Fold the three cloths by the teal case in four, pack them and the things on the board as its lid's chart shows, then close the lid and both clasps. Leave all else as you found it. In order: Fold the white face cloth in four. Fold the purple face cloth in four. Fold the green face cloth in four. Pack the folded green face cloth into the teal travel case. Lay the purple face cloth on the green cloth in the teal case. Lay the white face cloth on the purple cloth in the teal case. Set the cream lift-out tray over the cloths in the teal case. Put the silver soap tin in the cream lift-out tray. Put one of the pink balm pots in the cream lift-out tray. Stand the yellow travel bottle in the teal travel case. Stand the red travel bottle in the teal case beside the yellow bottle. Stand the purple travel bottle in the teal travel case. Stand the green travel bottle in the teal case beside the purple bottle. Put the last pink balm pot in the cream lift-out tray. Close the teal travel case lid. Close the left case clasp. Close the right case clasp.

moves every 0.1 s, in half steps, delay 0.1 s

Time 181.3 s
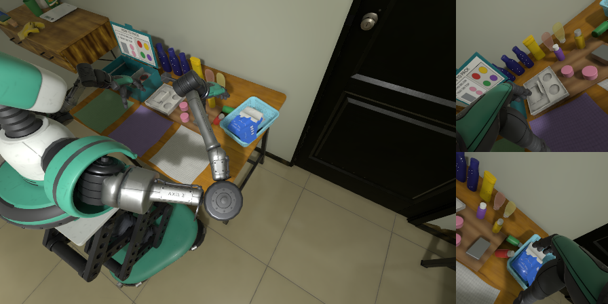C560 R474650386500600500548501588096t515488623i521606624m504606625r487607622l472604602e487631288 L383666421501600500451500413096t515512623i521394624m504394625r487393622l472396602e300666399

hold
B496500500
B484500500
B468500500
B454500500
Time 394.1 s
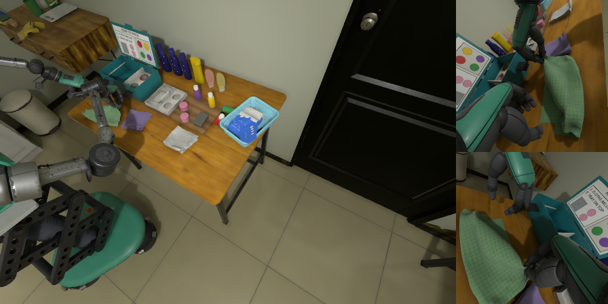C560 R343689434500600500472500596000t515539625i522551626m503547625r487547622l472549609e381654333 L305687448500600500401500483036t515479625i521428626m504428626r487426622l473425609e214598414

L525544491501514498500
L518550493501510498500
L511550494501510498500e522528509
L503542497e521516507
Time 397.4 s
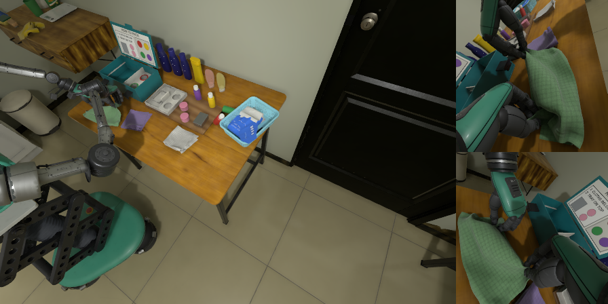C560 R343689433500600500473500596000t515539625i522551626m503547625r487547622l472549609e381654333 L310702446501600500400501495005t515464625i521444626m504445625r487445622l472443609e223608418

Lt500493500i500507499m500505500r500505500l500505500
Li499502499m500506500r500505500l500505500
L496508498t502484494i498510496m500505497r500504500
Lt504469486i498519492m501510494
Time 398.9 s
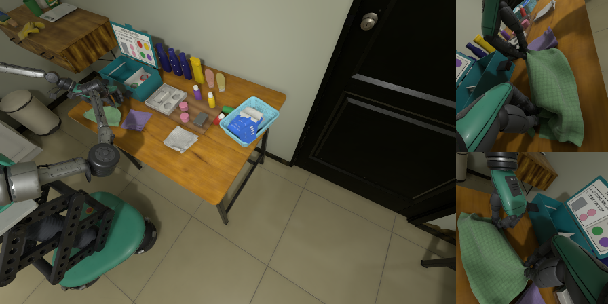C560 R343689434500600500473500596000t515539625i522551626m503547625r487547622l472549609e381654333 L309701447500600500400500494000t514461626i521447626m502450626r487453622l472451609e222607418

L493466506
L494474504
L497486501
hold
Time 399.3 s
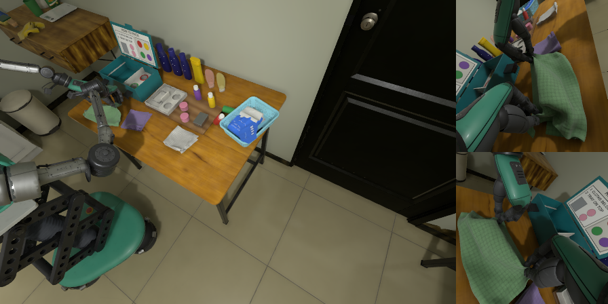C560 R343689434500600500473500596000t515539625i522551626m503547625r487547622l472549609e381654333 L308694448501600500400501495000t514461626i521447626m502450626r487453622l472451609e219604417

hold
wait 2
Le496508500
Le489518500
Le484524497
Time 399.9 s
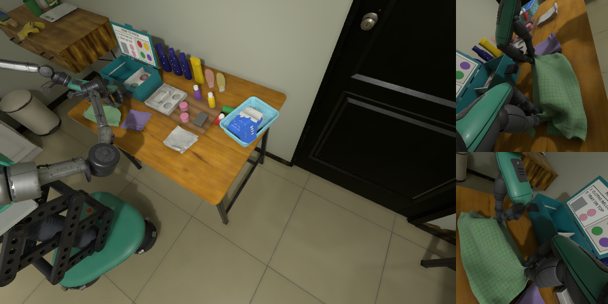C560 R343689434500600500472500596000t515539625i522551626m503547625r487547622l472549609e381654333 L308694448501600500400501495000t514461626i521447626m502450626r487453622l472451609e219605417

Le486526498
hold
hold
hold
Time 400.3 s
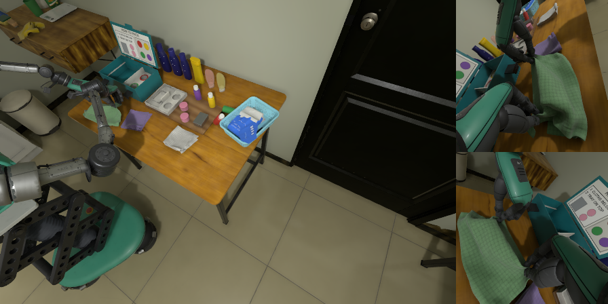C560 R343690433500600500472500596000t515539625i522551626m503547625r487547622l472549609e381654333 L308695448500600500400500494000t514461626i521447626m502450626r487453622l472451609e217609417

hold
hold
R494488498 L497486501500498500500e499482497
R489474495 L493470501500494500500e498462495
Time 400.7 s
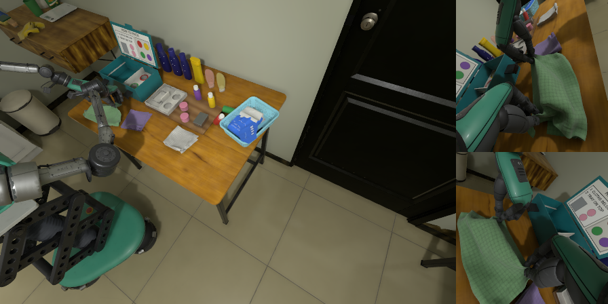C560 R343689434500600500473500596000t515539625i522551626m503547625r487547622l472549609e381654333 L308694448500600500400500494000t514461626i521447626m502450626r487453622l472451609e217609416

R482458492 L490450502500490500500e493446491
R477450488 L487440501500486500500e488442486
R475444487 L485434500500484500500
R474438489498500499500 L485430500501486503500
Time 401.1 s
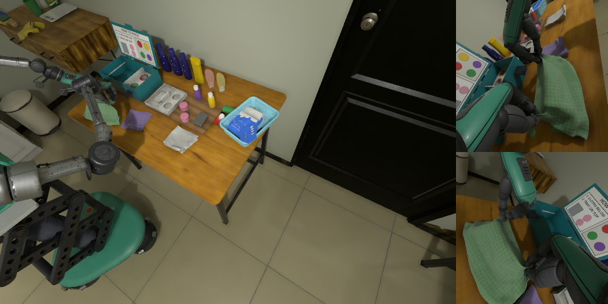C560 R339680432500600500473500596000t515539625i522551626m503547625r487547622l472549609e381653334 L306684448501600500401501486000t514461626i521447626m502450626r487453622l472451609e215600415

R476446485494502498500 L482436497499488506500
R477442488494504498500 L486432498499490508500
R477444488492504499500 L484434496497490507500e482472481
R478442486492504499500 L483434493497492507500e482476481
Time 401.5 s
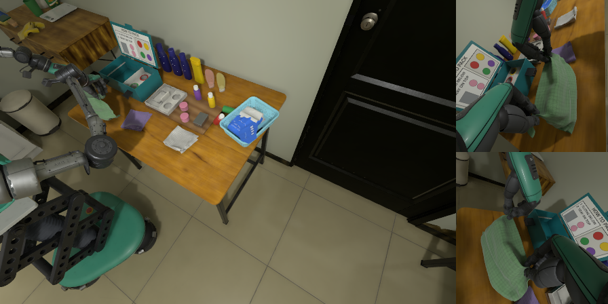C560 R334669429501600497474503597000t515539625i522551626m503547625r487547622l472549609e381648338 L303670448497600500402497478000t514461626i521447626m502450626r487453622l472451609e211590410

R478442484492506499500 L482434490498492510500e482478481
R480440485492506499500 L482432490498492510500e484474480
R480442485490504498500 L479434487498490510500
R480444485491504496500 L480438485497492507500
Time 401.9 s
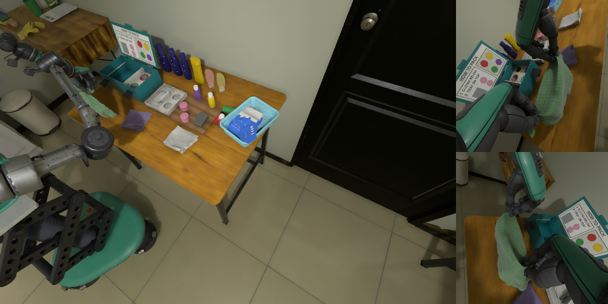C560 R330655426502599490478510597000t515539625i522551626m503547625r487547622l472549609e379641345 L298655445491600497405490471000t514461626i521447626m502450626r487453622l472451609e206584405

R484452487494504498500 L483448489497494507500
R491466492496504498500e496476514 L489464491498494506500
R495482496e501484507 L493480495
hold
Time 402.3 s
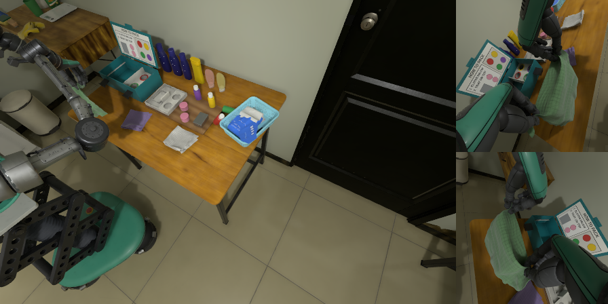C560 R327648424503599487481514597000t515539625i522551626m503547625r487547622l472549609e377637348 L295647443487599496406487468000t514461626i521447626m502450626r487453622l472451609e205581403

hold
hold
hold
hold
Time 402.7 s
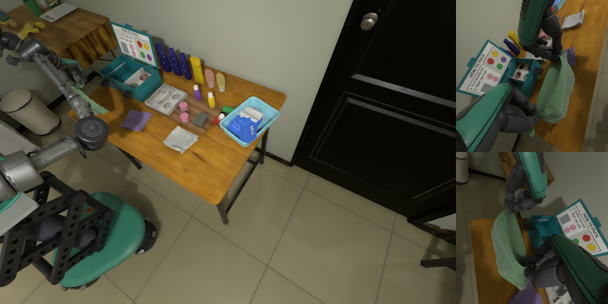C560 R327648424503599487481514597000t515539625i522551626m503547625r487547622l472549609e378636348 L295646443487599496406487468000t514461626i521447626m502450626r487453622l472451609e204581403

hold
hold
hold
hold
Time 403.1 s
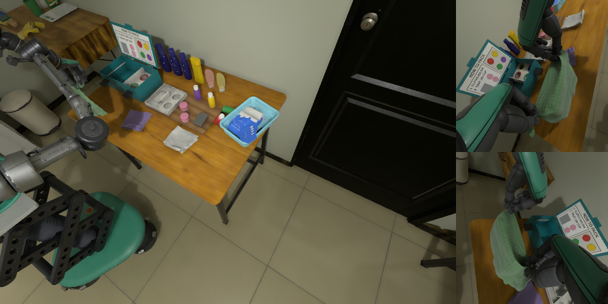C560 R327648424503599487481514597000t515539625i522551626m503547625r487547622l472549609e378636348 L295646443487599496406487468000t514461626i521447626m502450626r487453622l472451609e204581403

hold
hold
hold
hold
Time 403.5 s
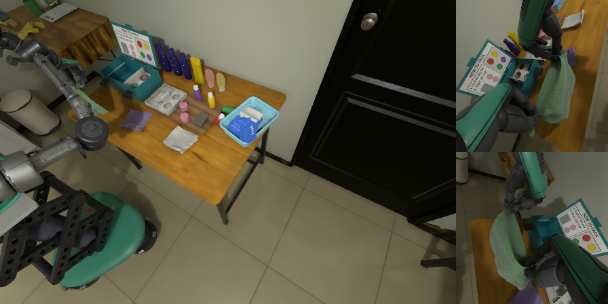C560 R327648424503599487481514597000t515539625i522551626m503547625r487547622l472549609e378636348 L295646443487599496406486468000t514461626i521447626m502450626r487453622l472451609e204581403

hold
hold
hold
hold
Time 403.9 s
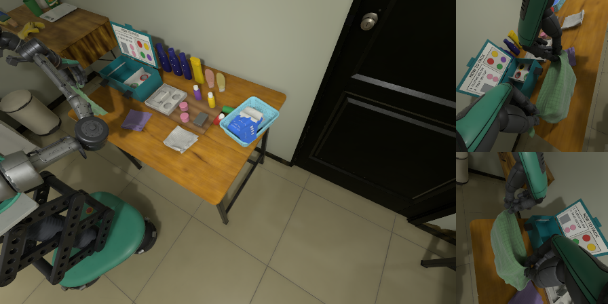C560 R327648424503599487481514597000t515539625i522551626m503547625r487547622l472549609e378636348 L295646443487599496406486468000t514461626i521447626m502450626r487453622l472451609e204581403

hold
hold
hold
hold
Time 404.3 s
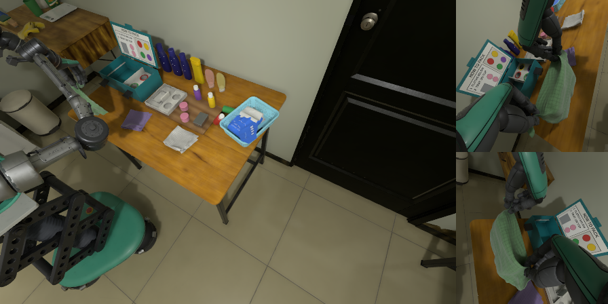C560 R327648424503599487481514597000t515539625i522551626m503547625r487547622l472549609e378636348 L295646443487599496406486468000t514461626i521447626m502450626r487453622l472451609e204581403

hold
hold
R491498485497500501500 L494498484499502502500
R483500469496498500500 L485500470500502504500
R475500452492498499500 L475500452499502508500
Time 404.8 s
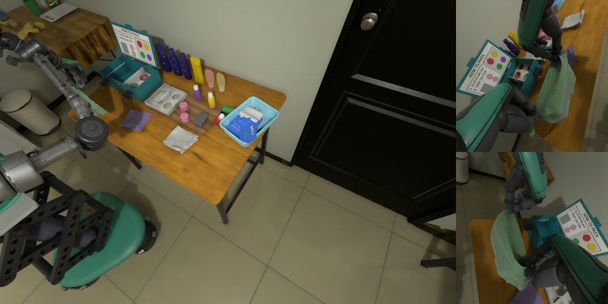C560 R327648423503599486481514597000t515539625i522551626m503547625r487547622l472549609e378636348 L295646442487599495406486468000t514461626i521447626m502450626r487453622l472451609e204581402

R468500443490498498500 L470500444496504509500
R467500445490496498500e505494498 L471500444496506509500
R473502452490496498500e512482497 L475502452496504509500
R479506463492498499500e510484498 L481506464496504509500
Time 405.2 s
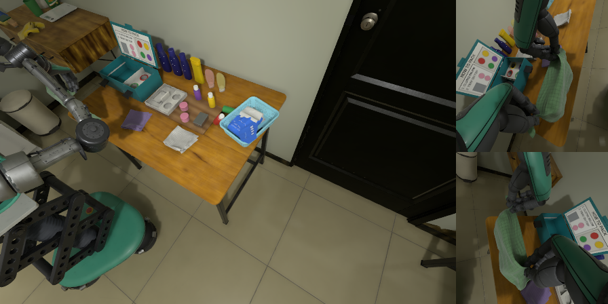C560 R320648412504598481479520596000t515539625i522551626m503547625r487547622l472549609e378637348 L289647432481598494406480471000t514461626i521447626m502450626r487453622l472451609e198582399

R484512471492498499500e510486498 L486512472496502509500
R488528477494498499500e514492493 L490532478497502507500
R491548481494500498500e512506488 L490550483
R491564485496500498500 L491564485498500504500
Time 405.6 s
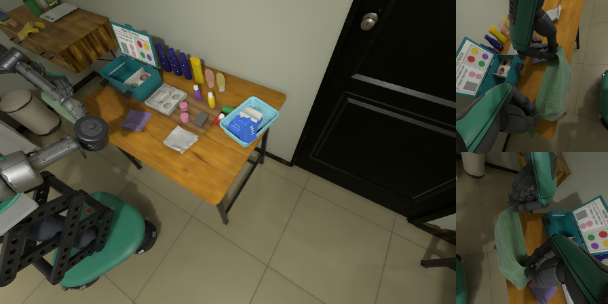C560 R317651405505597476478525594000t515539625i522551626m503547625r487547622l472549609e380634347 L286650425475597493407474473000t514461626i521447626m502450626r487453622l472451609e196582398

R493568491496500500500 L493568491
R496568494 L496568494
R501566498500500500500 L499564497
R503564499503500499500 L500562500503502499500
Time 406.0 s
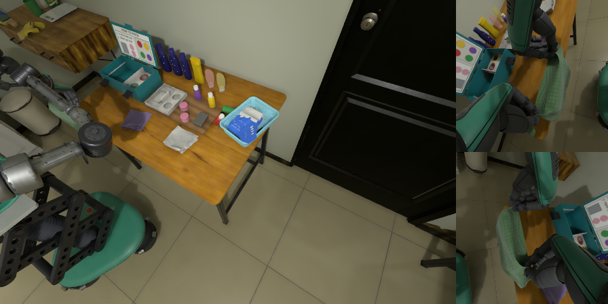C560 R315664403506596473478528594000t515539625i522551626m503547625r487547622l472549609e381640344 L284664423474596492408472473000t514461626i521447626m502450626r487453622l472451609e197584400

R502562501504500500500 L499562502
R502562501504500502500 L499560502502500496500
R503560503504500502500 L501558503
R506554507504500502500e500530480 L503552508502500494500
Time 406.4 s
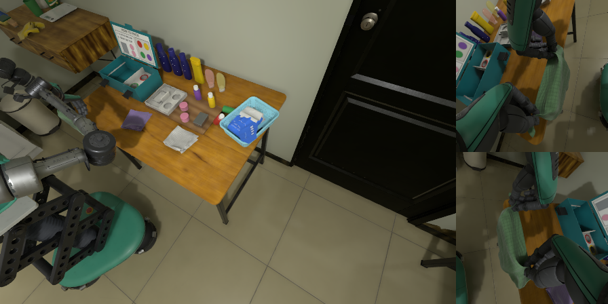C560 R316678403506597475478526594000t515539625i522551626m503547625r487547622l472549609e382646339 L284677423475596493407474474000t514461626i521447626m502450626r487453622l472451609e201586403

R508548512506500501500 L507546514503500493500
R516544524508500501500 L512542527501500492500
R523538538508500501500 L520538539503500493500
R528532547508500501500 L526534546503500493500
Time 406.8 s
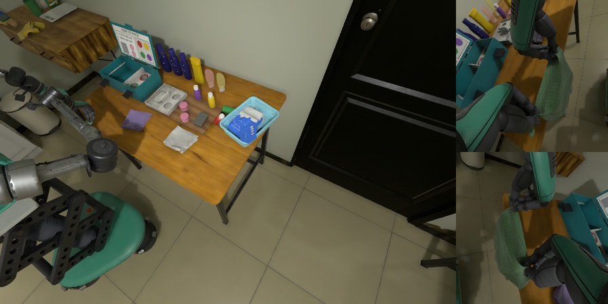C560 R317688406505598479478522595000t515539625i522551626m503547625r487547622l472549609e382651336 L286687426479598494406478473000t514461626i521447626m502450626r487453622l472451609e204590407

R527526548508500501500 L527526548503500493500
R529518549508500501500 L526518550503500493500
R527514548506500502500 L525514548503500493500
R524508541506500502500 L522508540
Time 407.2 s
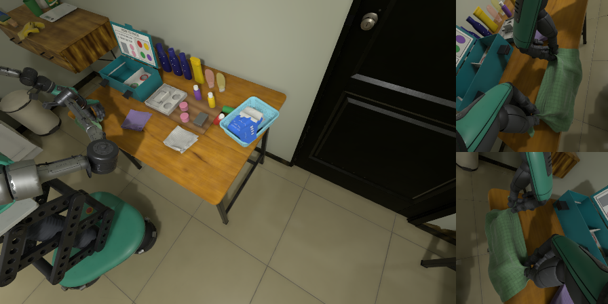C560 R323694416504599483477517596000t515539625i522551626m503547625r487547622l472549609e381652336 L292693436483598495405483473000t514461626i521447626m502450626r487453622l472451609e211593411

R517504531 L517504531502500496500
R508500517 L510500517
hold
hold
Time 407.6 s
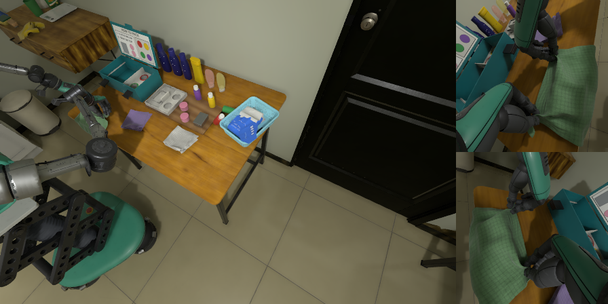C560 R327696423503599485477515596000t515539625i522551626m503547625r487547622l472549609e380652337 L295695443486599496405485473000t514461626i521447626m502450626r487453622l472451609e215596414

R501498498
hold
hold
hold
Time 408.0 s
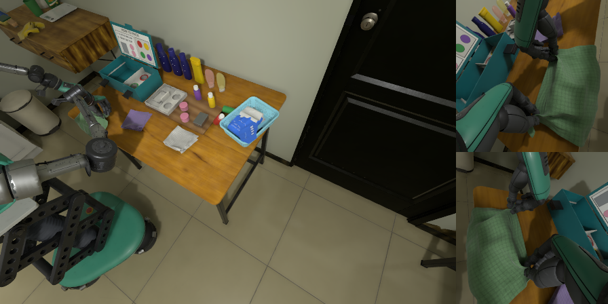C560 R327696423503599486477514596000t515539625i522551626m503547625r487547622l472549609e380652337 L295694443486599496405486473000t514461626i521447626m502450626r487453622l472451609e214596414

hold
hold
hold
hold
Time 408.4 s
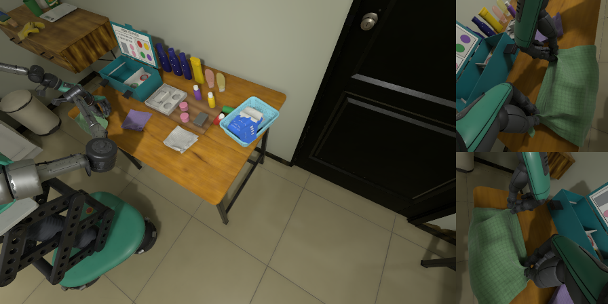C560 R327696423503599486477514596000t515539625i522551626m503547625r487547622l472549609e380652337 L295694443486599496405486473000t514461626i521447626m502450626r487453622l472451609e214596414

hold
hold
hold
hold
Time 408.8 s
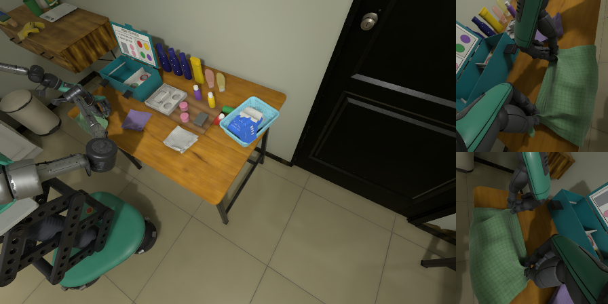C560 R327696423503599486477515596000t515539625i522551626m503547625r487547622l472549609e380652337 L295694443486599496405486473000t514461626i521447626m502450626r487453622l472451609e214596414

hold
hold
hold
hold
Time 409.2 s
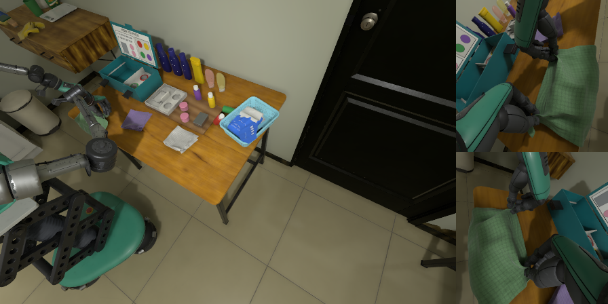C560 R327696423503599486477515596000t515539625i522551626m503547625r487547622l472549609e380652337 L295694443486599496405486473000t514461626i521447626m502450626r487453622l472451609e214596414

hold
hold
hold
hold
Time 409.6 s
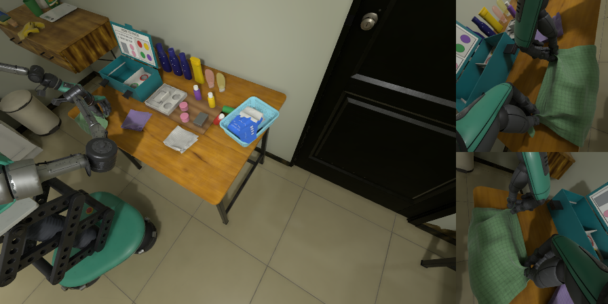C560 R327696423503599486477515596000t515539625i522551626m503547625r487547622l472549609e380652337 L295694443486599496405486473000t514461626i521447626m502450626r487453622l472451609e214596414

hold
hold
R501500503504502500500 L501500503502500496500
R504500506508504501500 L503500508501498492500
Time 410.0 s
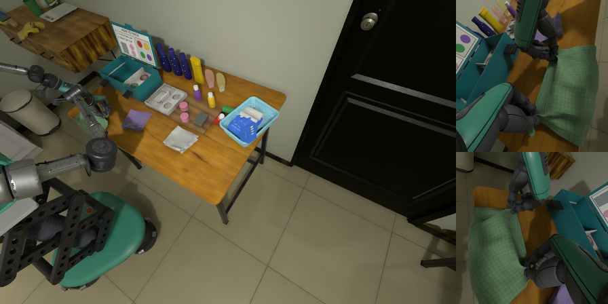C560 R327696423503599487478513597000t515539625i522551626m503547625r487547622l472549609e380652337 L295695443487599497405487473000t514461626i521447626m502450626r487453622l472451609e214596414

R508500508513504501500 L504500510503496488500
R509500510516504503500 L507500514504494484500
R510500513518506503500 L507500514507494483500
R511500515518506503500 L506500516507494483500
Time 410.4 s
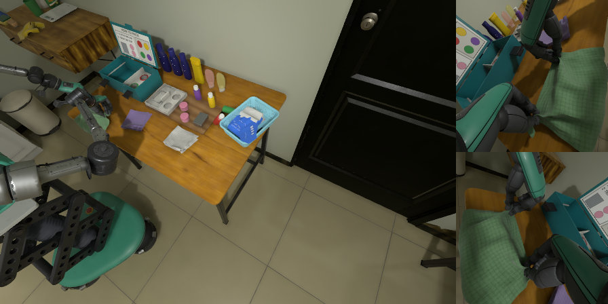C560 R328696425501600496480505598000t515539625i522551626m503547625r487547622l472549609e381653335 L297695446496600499405495469000t514461626i521447626m502450626r487453622l472451609e212598413

R509502515518506503500 L508502517505494483500
R510502513518506503500 L506504516505494483500
R510502513518506503500 L506502516508494482500
R510502513519506502500 L509502515507496483500e504496500
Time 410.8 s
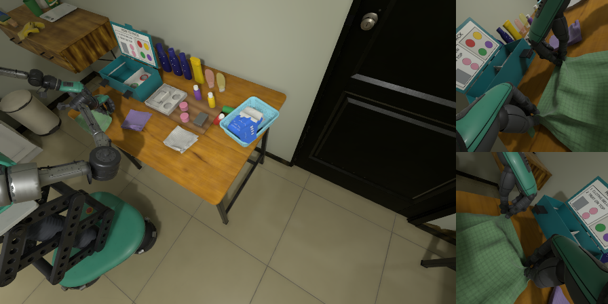C560 R330696429499600508485492598000t515539625i522551626m503548625r487547622l472549609e382655331 L299695449508600503407508465000t514461626i521447626m502450626r487453622l472451609e211600413

R510502513519506502500e504508484 L512502512505496483500e524484506
R510504513518506503500 L508502517505496483500e538472507
R511502515518506503500 L507500520507494483500e539472506
R510504513519506502500 L505502519509492484500e530488506
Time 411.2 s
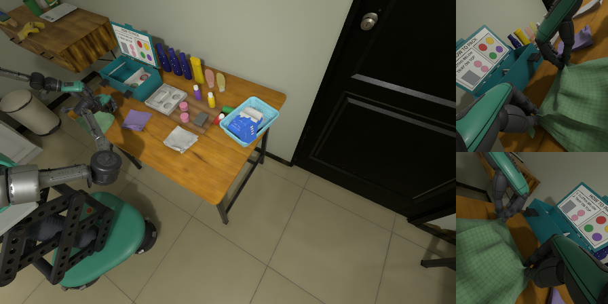C560 R332697432498598521489478597000t515539625i522551626m503548625r487547622l472549609e383657327 L301695453520598508409521463000t514461626i521447626m502450626r487453622l472451609e215597414

R510506513517506501500 L506508518507492483500e521500507
R509504515517508501500 L507504518507492483500e515506506
R511502515517508501500 L510502517509492484500
R508506512517508501500 L508504517508492486500
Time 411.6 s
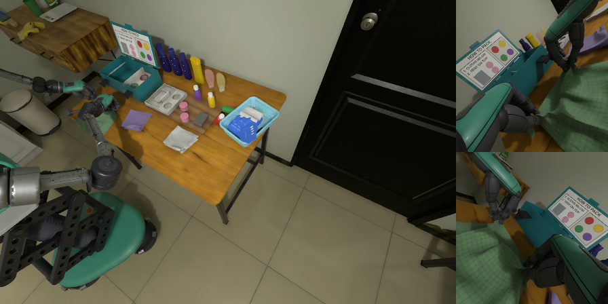C560 R335698436499594535495465594000t515539625i522551626m503548625r487547622l472549609e381662324 L303697457531594515416535459000t514461625i521447626m502450626r487453622l472451609e220596415

R509502515519508502500 L510504517509492484500
R507506514519508502500 L511506515509492484500
R509506515518508499500 L508508517509492484500
R509508515516508498500 L508506517506492485500
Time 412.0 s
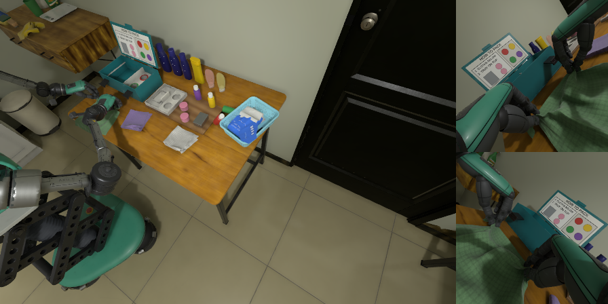C560 R336699439500589545500455589000t515539625i522551626m503548625r487547622l472549609e379666321 L306697461539589522422545457000t513461625i521447626m502450626r487453622l472451609e221600417

R508506512513506499500 L507504514505494487500
R503504508511504500500 L505502509506496492500
R503502503506502501500 L503502503504498495500
hold
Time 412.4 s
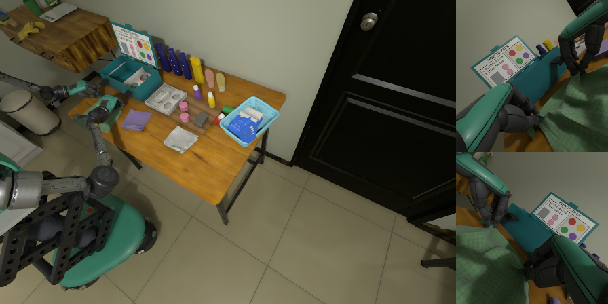C560 R338700442502585553503447585000t515539625i522551626m503548625r487547622l472549609e375670320 L307698463545585527427552456000t513461625i521447626m502450626r487453622l472451609e222604417

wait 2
R499496497t504532484i497482492m502492495r500502500l500502501 L499496497t506465483i498520491m503509495r500498500l500498500
R500494496t501514493i498498498m501504498r500510501l498509501 L497494497t503484493i499506497m502499498r499489501l499491501
R500492496t500493499i499512499m500514500r500515501l499519501 L497492497t502507498i500490500m501488500r499481500l499481501
R500492496t499484500i499516499m500517500r500516500l500519500 L495492496t501515499i500485500m501486500r500484500l500480500
